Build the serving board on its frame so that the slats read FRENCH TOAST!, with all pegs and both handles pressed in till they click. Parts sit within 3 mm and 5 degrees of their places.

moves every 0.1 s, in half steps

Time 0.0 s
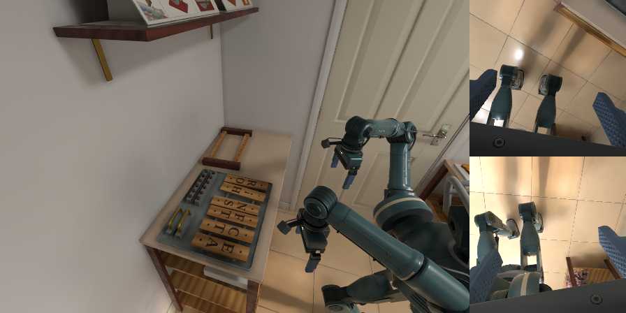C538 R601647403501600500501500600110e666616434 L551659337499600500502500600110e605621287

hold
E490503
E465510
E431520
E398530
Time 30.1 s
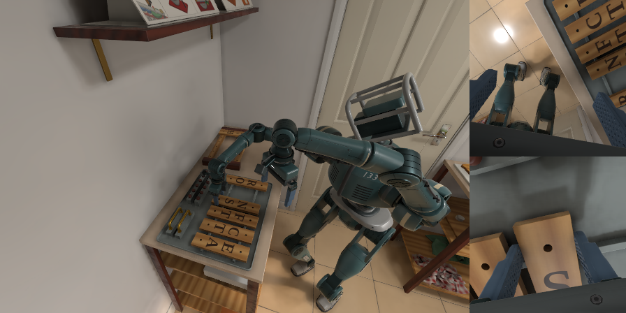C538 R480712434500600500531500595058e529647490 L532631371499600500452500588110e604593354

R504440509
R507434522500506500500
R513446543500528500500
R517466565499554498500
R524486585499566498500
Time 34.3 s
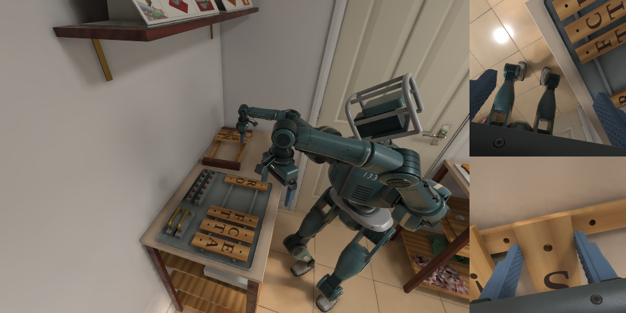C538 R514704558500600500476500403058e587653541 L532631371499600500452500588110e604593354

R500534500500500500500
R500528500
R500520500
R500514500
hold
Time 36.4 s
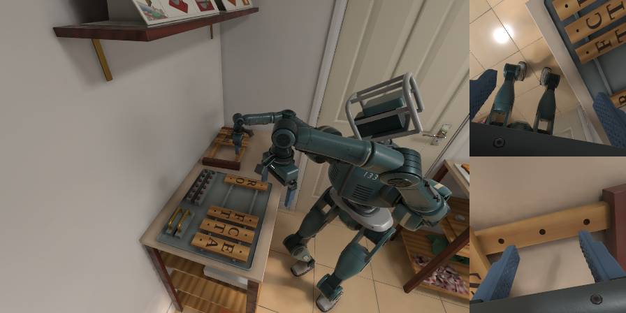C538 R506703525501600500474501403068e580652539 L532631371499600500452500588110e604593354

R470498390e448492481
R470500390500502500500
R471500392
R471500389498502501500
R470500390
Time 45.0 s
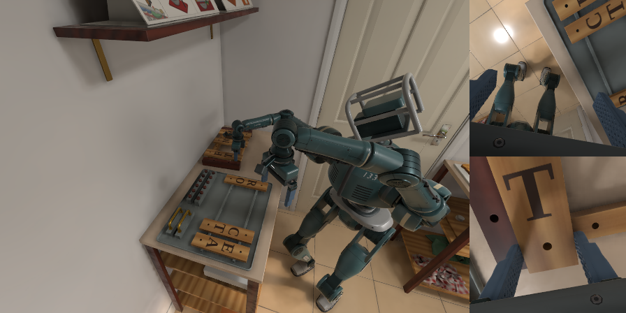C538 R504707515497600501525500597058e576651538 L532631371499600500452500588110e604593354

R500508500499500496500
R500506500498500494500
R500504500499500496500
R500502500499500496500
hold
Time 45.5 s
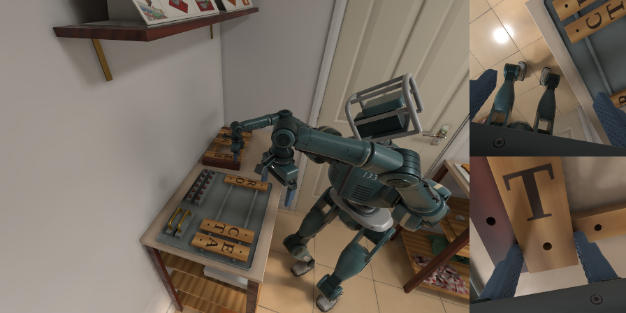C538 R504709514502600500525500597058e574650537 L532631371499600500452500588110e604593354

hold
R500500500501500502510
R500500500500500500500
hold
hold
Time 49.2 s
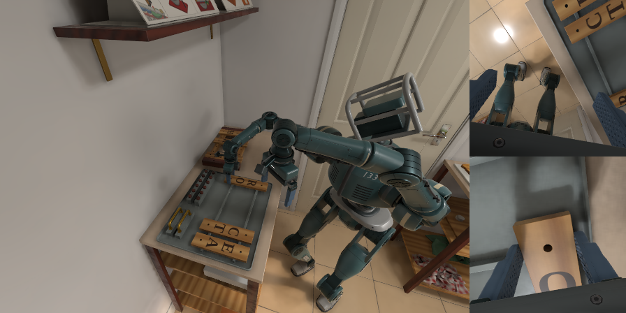C538 R495713471500600500530500595058e550646522 L532631371499600500452500588110e604593354

R500500500500500500490
R500500500500500500490
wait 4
R500480500
R501460502
R502442509
R503438518500506500500
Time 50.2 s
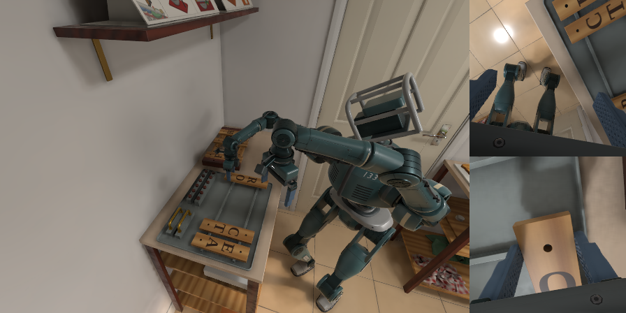C538 R495706472500600500530500595058e551645522 L532631371499600500452500588110e604593354

R507450525500528500500
R508470527499552498500
R508486534500566497500
R508492537500568500500
R509498541500568500500
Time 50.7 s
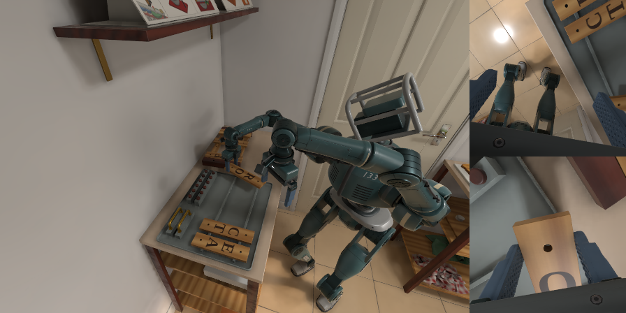C538 R496698480500600500568500573058e555646527 L532631371499600500452500588110e604593354

R510500543500570500500
R509500546499570498500
R511500547499568498500
R511500544499566498500
R511500544500568500500
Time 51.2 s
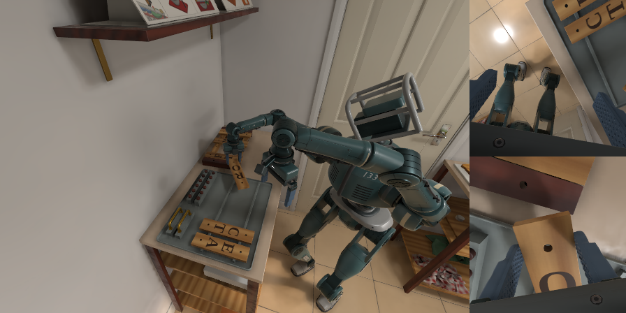C538 R499698491500600500598500520058e562647531 L532631371499600500452500588110e604593354

R511498544500570500500
R509500546500568500500
R509500546500568500500e525514513 Le501500502
R509500546500568500500
R510498543500570500500
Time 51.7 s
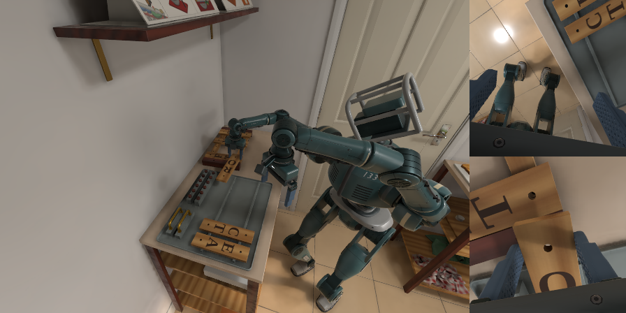C538 R501698503500600500591500459058e569650535 L532631371499600500452500588110e604593354

R511500544500570500500
R511500544498568501500
R509500546498568501500
R509500546500568500500
R509498546500568500500e516510505
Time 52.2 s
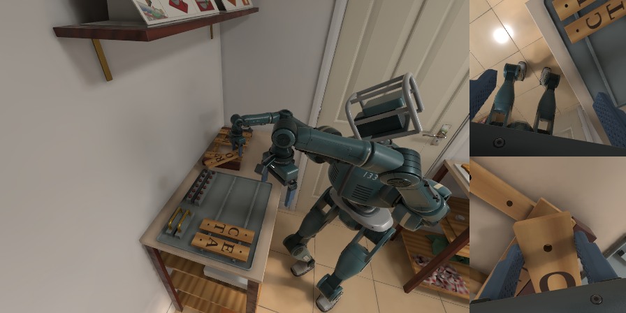C538 R504698515500600500550500413058e575651538 L532631371499600500452500588110e604593354

R511498544500568500500
R511500544500570500500
R510500543500568500500
R509500541501564502500
R507500532501550502500
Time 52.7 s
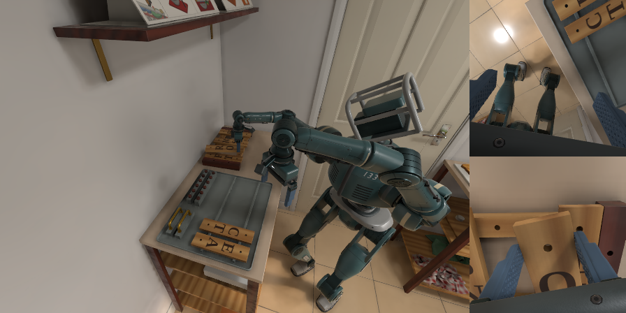C538 R506698526500600500491500400058e580652539 L532631371499600500452500588110e604593354

R505500524500534500500
R501498512500516500500e503506500
Re500506500
hold
hold
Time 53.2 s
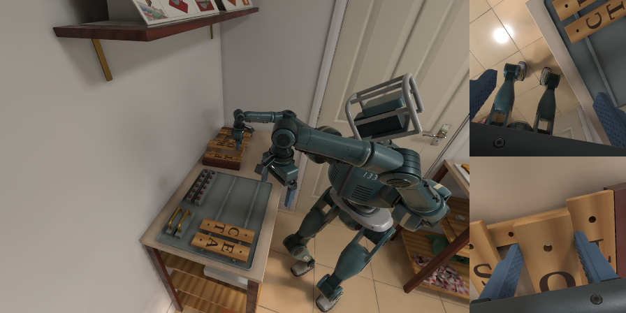C538 R507698530500600500475500403058e581653539 L532631371499600500452500588110e604593355

R500514497500500503500
R500530497501500504500
R502536499501500504500
R500532500501500504500
R499524498501500504500
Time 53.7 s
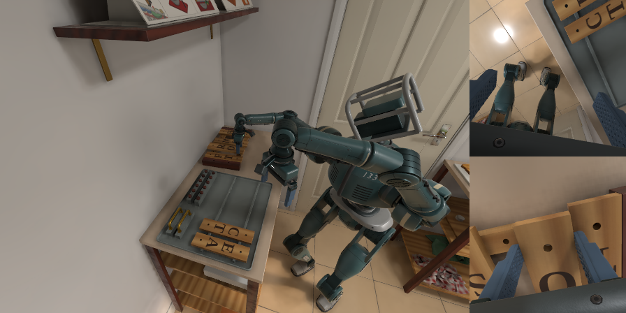C538 R507704529498600500475500403058e583653540 L532631371499600500452500588110e604593355

R499520498
R500516500500500500500
R500512500500500497500
R499508498499500496500
R499504498498500494500
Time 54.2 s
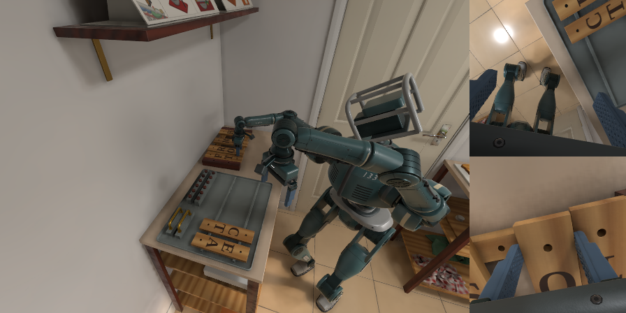C538 R507708529499600500475500403058e582653540 L532631371499600500452500588110e604593355

R500502500498498494500
R500502500499500496500
hold
R500500500500500500500
hold
hold
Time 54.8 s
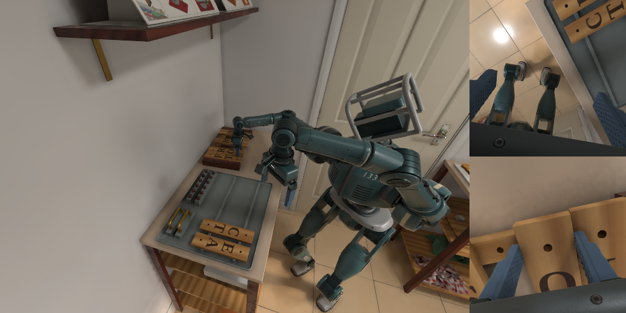C538 R507709529503600499476500403058e580653539 L532631371499600500452500588110e604593355

R500500500500500500510
hold
hold
hold
R500490500
R500474500
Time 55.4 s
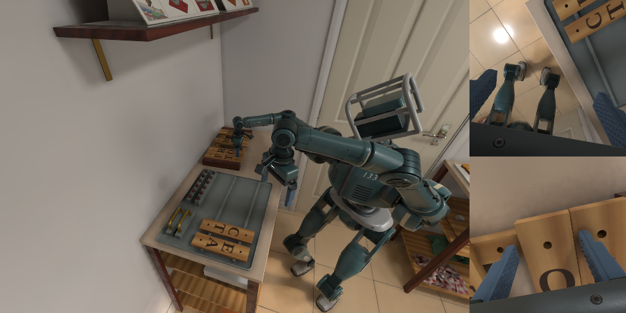C538 R507708529503600499476500403068e580653539 L532631371499600500452500588110e604593355

R500466500e499508498
R500468500
R500478500
hold
hold
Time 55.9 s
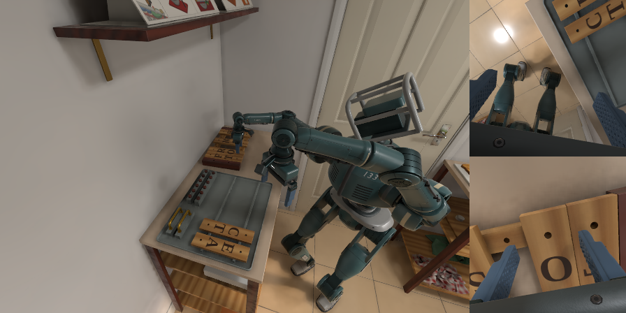C538 R507702529503600499476500403068e580653539 L532631371499600500452500588110e604592354

hold
B503500505
B510499519
B519499537
R498500497 B525500548
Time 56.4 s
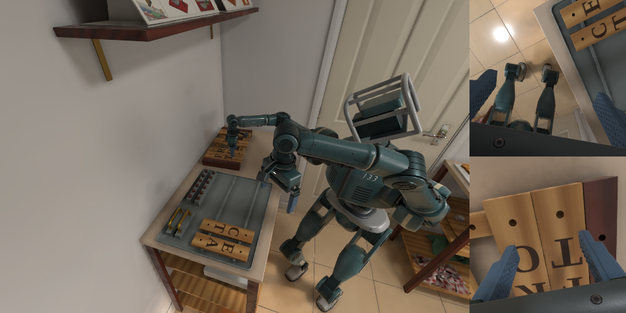C538 R499702521502600499481500402068e571653534 L532631364499600500447500585110e604592351

B525500547
B519500534
B509499516
hold
hold
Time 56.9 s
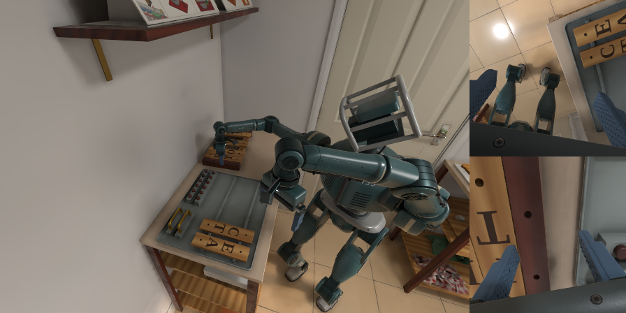C538 R482702502503600500491500400068e553653523 L531631349499600500439500579110e604592344

hold
hold
hold
hold
R497500481500488500500
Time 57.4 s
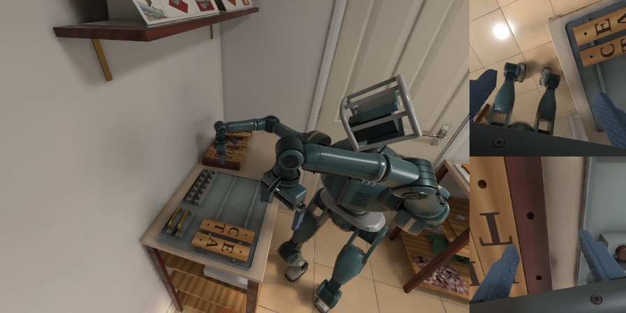C538 R483702502503600500491500400068e553653523 L531631350499600500439500579110e604592344

R494500460500472500500
R490500431500454500500
R485500410500440500500
R483500398500432500500
R483500393500428500500
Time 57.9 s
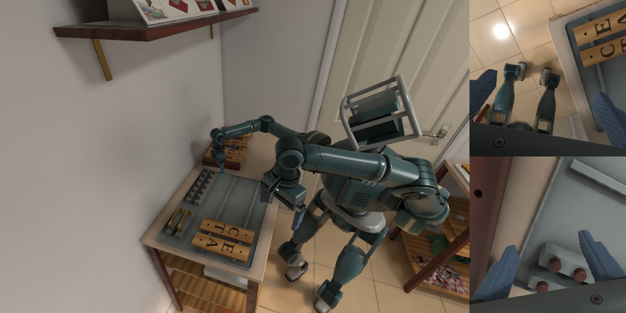C538 R479702481503600501539500408068e545650518 L531631350499600500439500579110e604592344

R482498396498430501500
R482498396498430501500
R483500398498430501500
R484500395498428501500
R483500393498430501500e447480440
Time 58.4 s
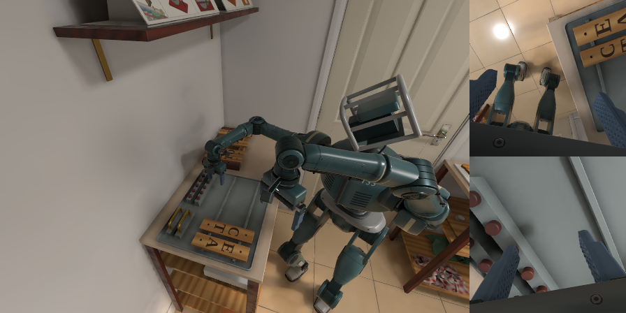C538 R475702454501600501587499450068e530646506 L531631350499600500439500579110e604592344

R482498396498430501500e449478436
R483498398500430500500e451480431
R483500398500430500500e452486424
R484500395498430501500e457486421
R485500392498430501500
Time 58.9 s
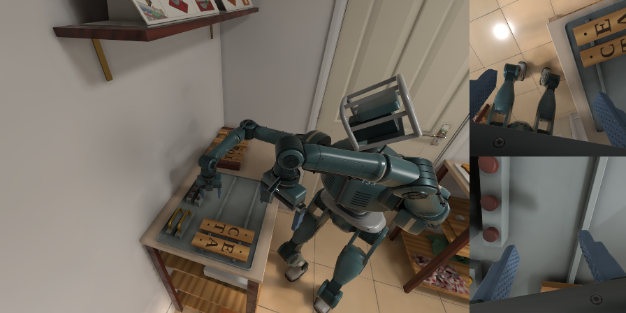C538 R471702429501600501600499505068e517641487 L531631350499600500439500579110e604592344

R485498397498430501500
R485498397500430500500
R483500398500430500500
R484500395498428501500
R484500395498428501500
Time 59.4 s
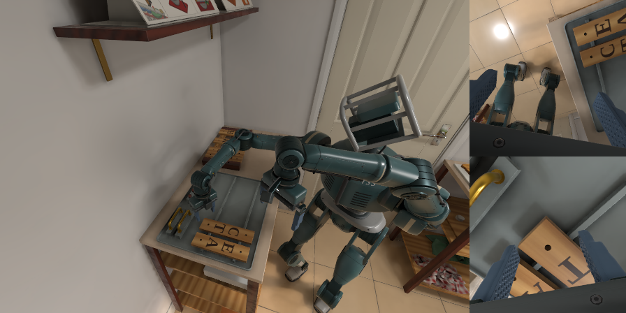C538 R467702399500600500573500568068e510640463 L531631349499600500439500579110e604593344

R486500398500430500500
R487500405500430500500
R488502420500436500500
R491504446498458501500
R495506466
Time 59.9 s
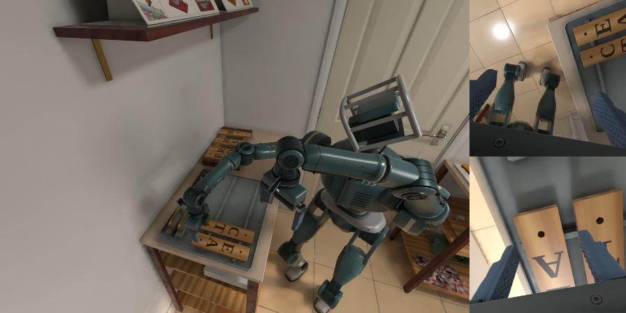C538 R464703379500600500532500595068e511643439 L531631349499600500439500579110e604593344

R497504486
R500502496500500500500
hold
R500500500
R498502501
R497514499
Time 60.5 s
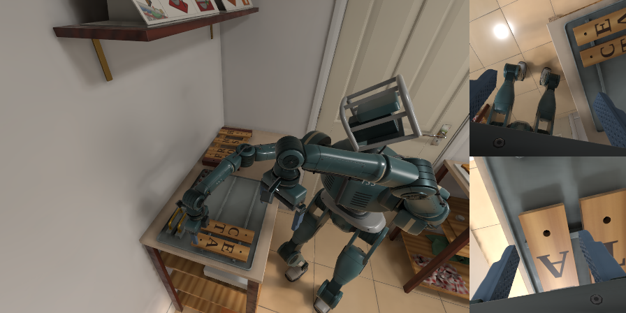C538 R464703378500600500532500595068e511643436 L531631350499600500439500579110e604593344

R499528498500498500500
R499536498
R499534498
R499530498
R500524500
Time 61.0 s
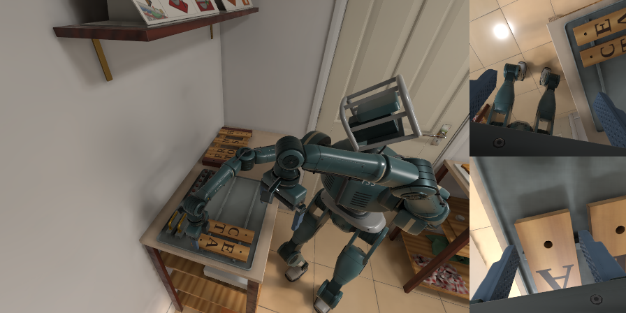C538 R463712378500600500531500595068e511647435 L531631350499600500439500579110e604593344

hold
R500504500
hold
R500500500500500500460
R500500500500500500460
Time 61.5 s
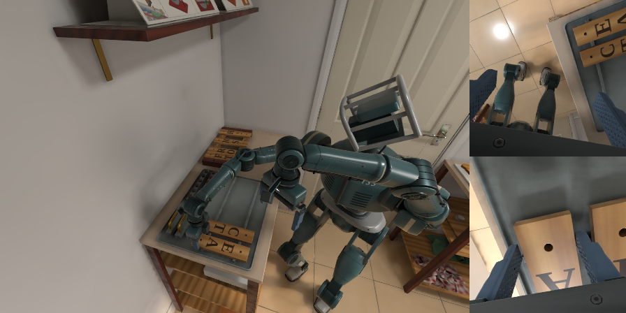C538 R463713378500600500531500595059e511648435 L531631350499600500439500579110e604593344

R500500500500500500460
R500500500500500500490
R500500500500500500490
R500500500500500500490
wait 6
R503500501
hold
hold
hold
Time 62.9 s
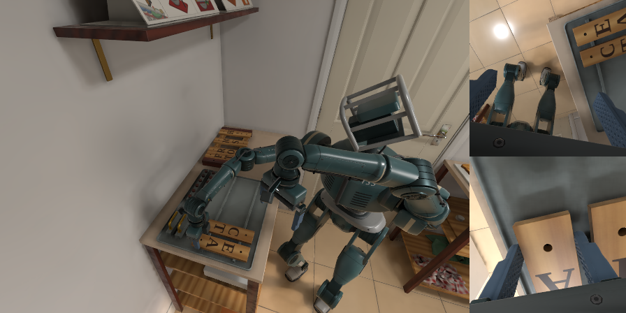C538 R464713378500600500531500595058e511648435 L531631350499600500439500579110e604593344

R500480500
R501460502
R504438511500502500500
R508430527500508500500
R516444559500530500500e490462578
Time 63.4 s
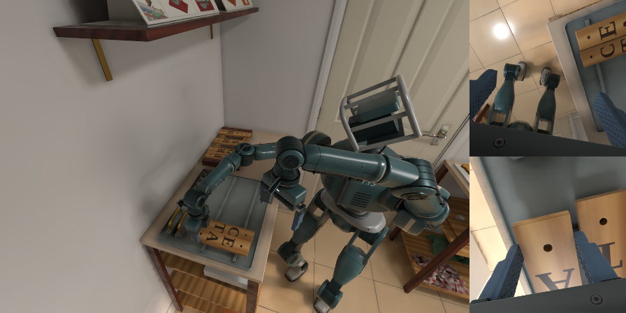C538 R464704379500600500532500595058e510642440 L531631349499600500439500579110e604593344

R524468590499552498500e492468607
R529488607499562498500e502480624
R532498613499562498500e510494622
R533500614499562498500
R533500614501560497500
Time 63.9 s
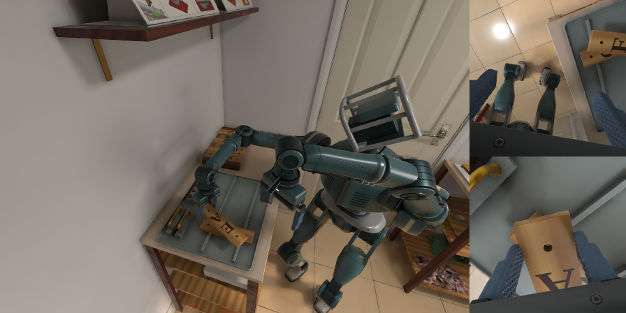C538 R472698406499600500575501566058e512638470 L531631350500600500439500579110e604593344

R533500614501560497500
R532500613499560498500
R531500611500560500500
R533500612500560500500
R533500614500560500500
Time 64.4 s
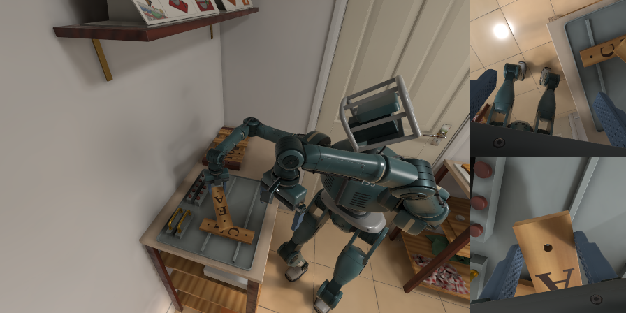C538 R480698436499600500598501518058e523642498 L531631349499600500439500579110e604593344

R532500613499560498500
R532500613499560498500
R533500614499560498500
R532500613500560500500
R532500613502560499500
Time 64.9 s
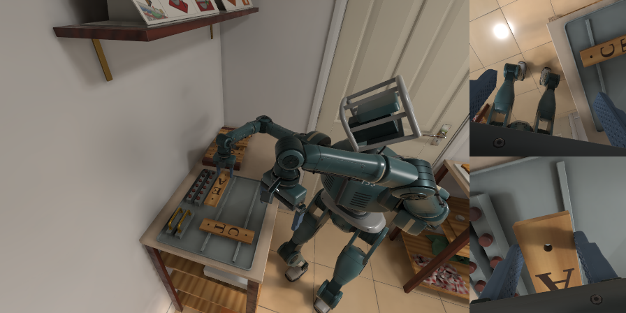C538 R488697465500600499593500464058e543650517 L531631350499600500439500579110e604593344

R532500610502558499500
R533500612500560500500e583532539
R534500613500560500500e578534530
R532502613499558498500e576514527
R532502613500560500500e572490524
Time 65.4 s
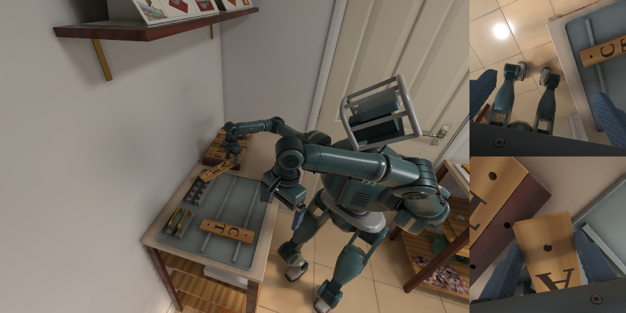C538 R497698495500600500561499421058e563657527 L531631350499600500439500579110e604592344

R531500611500558500500e568482520
R533498612500560500500e568482516
R531498611500558500500e559480511
R531500611503558501500e552486508
R531500608502558499500e539498504
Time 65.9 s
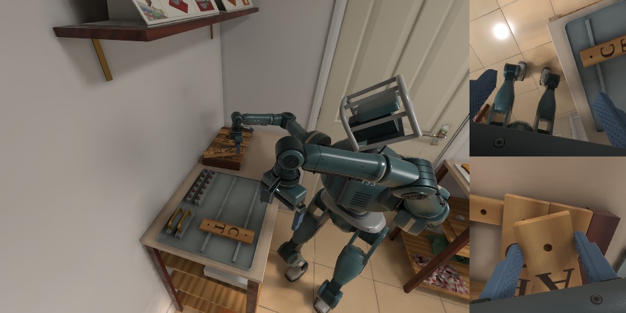C538 R505698524500600500512500401058e579652530 L531631349499600500439500579110e604593344

R528500598500554500500
R523500585500544500500
R516500559501530502500
R510498535501518502500
R504500516501508502500
